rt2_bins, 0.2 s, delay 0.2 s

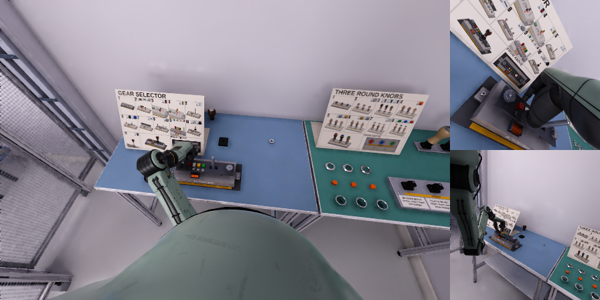R 515 215 941, 7 -27 -96, 99 -6 9, 13, tips 19 32 148, 21 77 150, 8 52 83, -13 49 73. Base. Camera 102 8 1647, 58 6 -81, 11 -99 0

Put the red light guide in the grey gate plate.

0 128 128 137 128 128 128 224 128 129 129 128 128 128 128 128 130 128 128 128 128 128 128
